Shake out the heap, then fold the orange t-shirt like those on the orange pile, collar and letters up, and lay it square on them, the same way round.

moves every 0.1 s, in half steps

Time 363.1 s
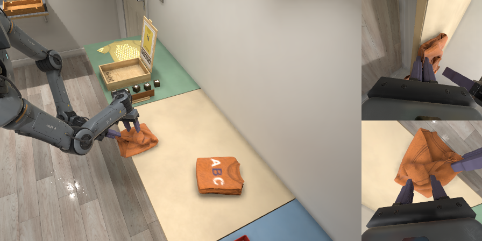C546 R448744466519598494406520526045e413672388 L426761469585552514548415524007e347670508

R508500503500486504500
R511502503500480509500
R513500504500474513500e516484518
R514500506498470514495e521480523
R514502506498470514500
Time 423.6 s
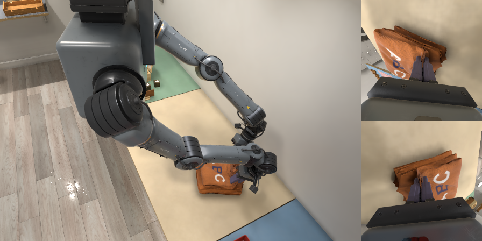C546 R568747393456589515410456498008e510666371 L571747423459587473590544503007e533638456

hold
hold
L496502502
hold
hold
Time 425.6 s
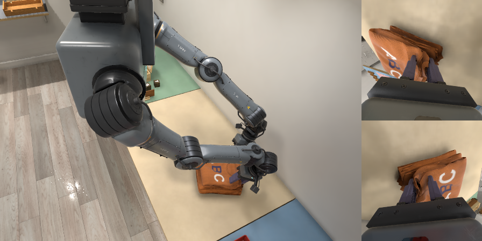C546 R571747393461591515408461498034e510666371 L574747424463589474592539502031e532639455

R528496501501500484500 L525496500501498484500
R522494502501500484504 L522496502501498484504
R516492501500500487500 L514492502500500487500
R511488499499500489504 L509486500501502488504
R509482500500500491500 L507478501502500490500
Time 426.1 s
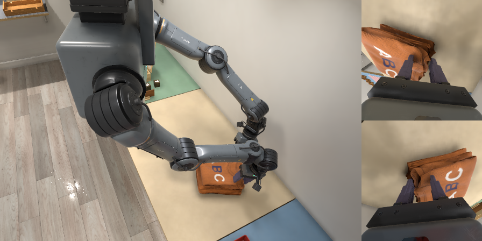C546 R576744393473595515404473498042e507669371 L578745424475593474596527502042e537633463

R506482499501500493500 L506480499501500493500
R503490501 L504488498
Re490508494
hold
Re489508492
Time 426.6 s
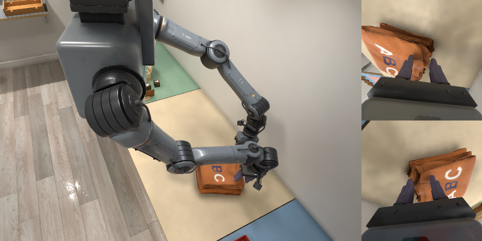C546 R576742393475596515403475498042e504671370 L579742424477594474597525503042e539630467

hold
hold
R500500500
R500496500501500497504 L501496502499500498504
R502482499500500496500 L501484502500500496500
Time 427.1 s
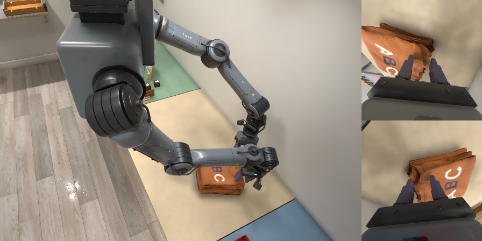C546 R576742393477596515403477498042e502672369 L579742424478594474597524503042e539629468

R504476500501500493500 L503476501501500493500
R504484500 L504484498
Re505498493
R500500500e511496492 L497500499
Re515494490
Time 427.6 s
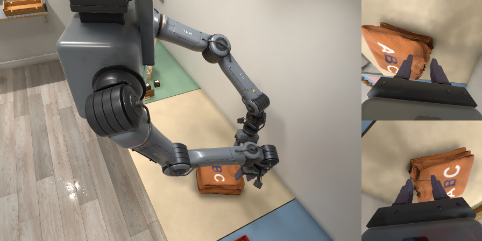C546 R577739393479597515402479498046e500673369 L579739424480595474598521503046e540626473

Re519492490
R500492500499500498503e516492492 L502494499499500498503
R503480501500500496500e509494495 L502480499500500496500
R502478504e503498494 L503476501500500496500e501488524
R500490500499500498500e503496494
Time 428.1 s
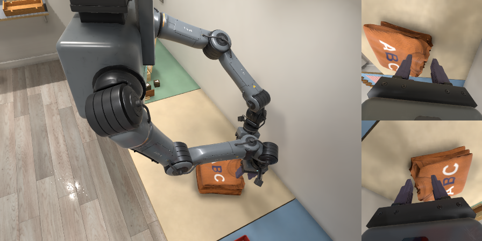C546 R577735393481597515402481498049e501672369 L580735424483595474598518503049e541624476

Re510496493
R500498500e508494494 L500498500
R500494500501500497500e504496495 L501494502501500497500
R500492500e502498495 L503492501
Re502500495
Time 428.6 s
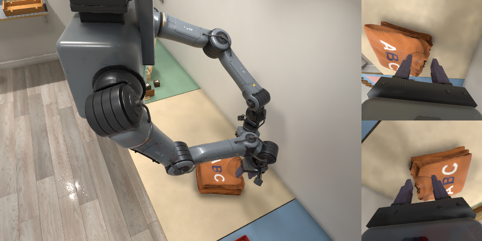C546 R577734393483597515402483498049e502672369 L580734424484595474598517503049e541623478

hold
hold
hold
R496500502499500498500 L496500500501500497500
R492500502495500496500 L488500499503500496500
R483504502492500493500 L479502499503500494500
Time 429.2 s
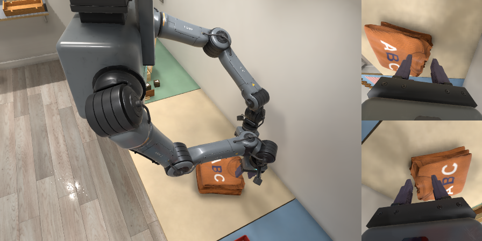C546 R577734393484598514401484498049e501673368 L579734424485596475599516503049e541623479

R479506502490498489500 L475506495506500490500
R476510506489498488500 L471510497509502486500
R477514503488498486500 L473512496508502485500
R481518503487498484500 L480516501509500486500
R487520500488500486500 L485520501510500488500
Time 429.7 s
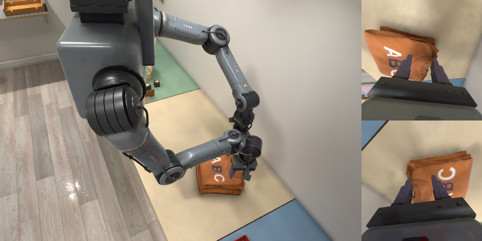C546 R571737394497600503400497497049e492677363 L572737423497598482600504503049e540623484

R491526500 L490526498505500493500
R493534499 L493532499
R494536501 L494536501
R496536500 L496536500
R497528499 L498528501
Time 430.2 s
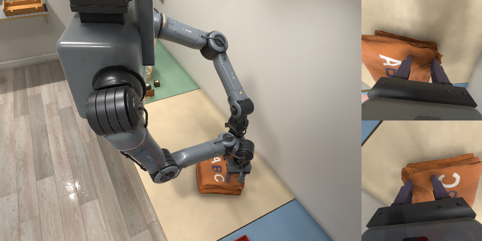C546 R569746394500600500400500498049e489678366 L570746423500599485600500503049e539628481

R500516500 L500516500
R500508500 L500508500
hold
hold
hold
R500496500 L500496500
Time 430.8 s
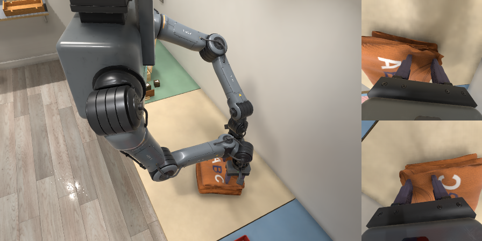C546 R569748394500600500400500498049e488678367 L570748423500599484600500503049e538630481

R500488500 L498488501
R497476499 L498476501
R497466499 L497466499e507472514
R496464500 L495466498e507470514
R493468499 L489470501
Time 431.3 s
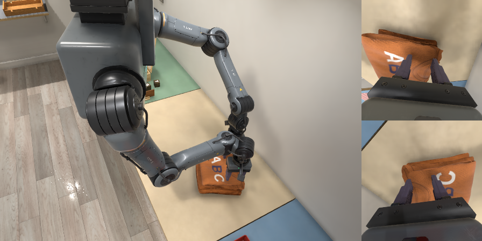C546 R568740394500600500400500498049e489679363 L569740423500599484600500503049e540625484

R479476499 L475476500
R466482500 L463480499
R457486500 L453486500
R453492500 L449492497
R452500498 L449500497
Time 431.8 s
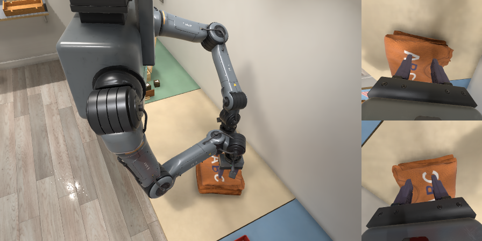C546 R558736393500600500400500498049e484681354 L557736423500599484600500503049e539622490

R452506498 L447506498
R454510499 L451510501e496506509
R459516499 L459516499e496508502
R474524498 L474522498
R487528500 L484528499
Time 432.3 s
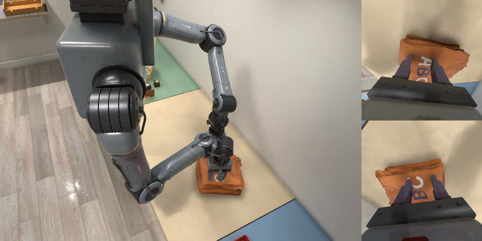C546 R547741393500600500400500498049e475683350 L547741422500599484600500503049e538625491

R494534501 L494534501
R496536500 L498536501
R497528499 L498528501
R500518500 L498518501
R500510500
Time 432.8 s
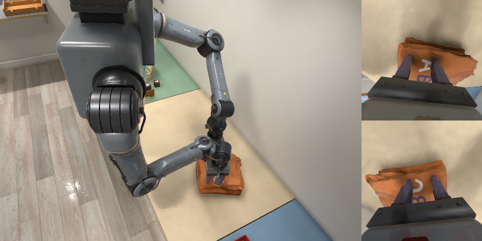C546 R547748393500600500400500498049e471683356 L546748423500599484600500503049e537630490

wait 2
R500502500
R500496500 L500496500
R500486500 L500488500
R500470500 L500472500
R500456500 L500456500e510466511
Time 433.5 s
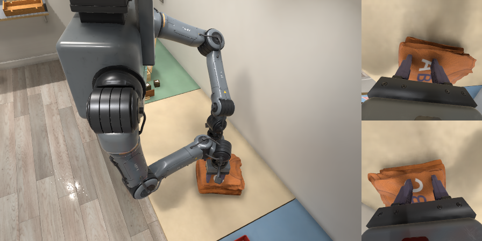C546 R547744393500600500400500498049e472683353 L546744423500599484600500503049e537628491

R502446499 L502444499
R502440499 L500440500
R500442500 L498444501
R500452500500500500500 L500452500
R500466500 L502466499
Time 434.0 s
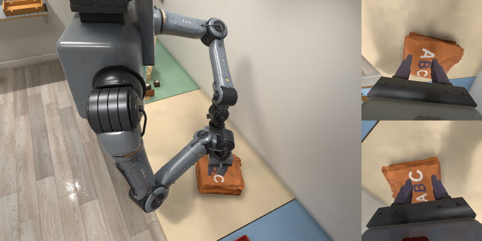C546 R547729393500600500400500498049e480682342 L546729423500599484600500503049e539619495

R500480500 L500480500
R498492501
hold
hold
R500500500 L500500500
R500498500500500500503 L500500500500500500503
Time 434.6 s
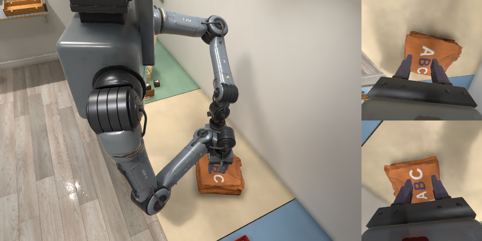C546 R547727393500600500400500498049e481681340 L546727423500599484600500503049e539617495

R497494499499500498500 L498496501501500497500
R495490496500500496510 L495488503500500496510
R489480492500500491500 L488478506500500491500
R485470492501500488516e505492453 L482470509500500487519
R480464488502500486500 L479464511501500484500
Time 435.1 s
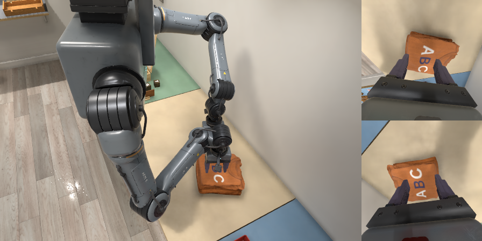C546 R544722392507600500400507498067e481680333 L543722424507599484600494503068e539615499

R479458486501500484509 L480458513501500484508e499472516
R476456485500500482500 L475456513501502484500e500470513
R478456484500500482509 L477456512501500481509e503474510
R476456485500498482500 L475456513500500482500e499478507
R477454487500498482507 L477456512500500482507
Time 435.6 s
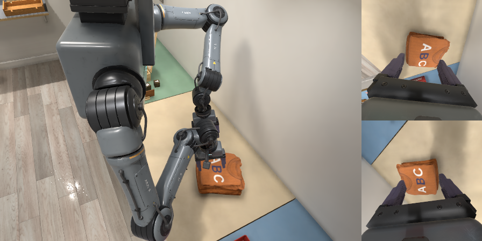C546 R538710388524597500403524497085e485674315 L537710427523596485597477503085e539608502

R478460489502500486500 L480460513501500484500
R483466489502500487500 L482466509502500487500
R486476491500500491500 L488476506502500490500
R493486495500500496500 L493486504
R497494499 L496494505501500497500
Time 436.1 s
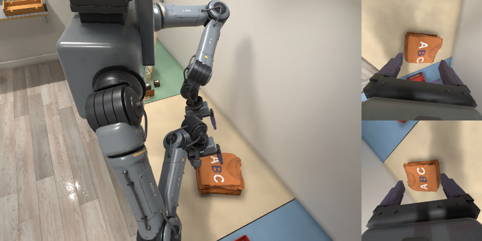C546 R534702385534594501406534497092e490666304 L533702430534593485594466503092e539604501

R496500502500500500500
hold
R500500500
hold
hold
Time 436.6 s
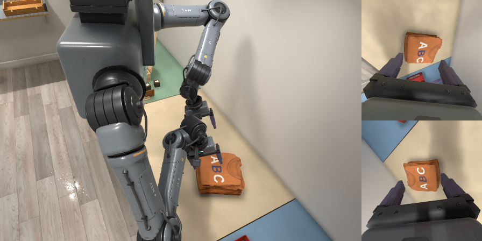C546 R534702385534594501406534497092e490666304 L533702430534593485594465502092e540604500

hold
hold
hold
hold
hold
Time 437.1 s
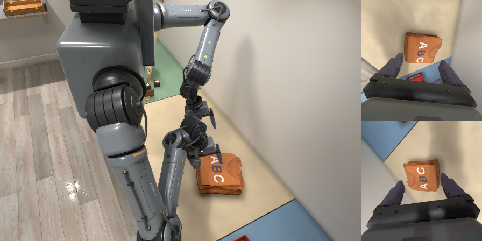C546 R534702385534594501406534497092e490666304 L533702430534593485594466502092e540604500

done
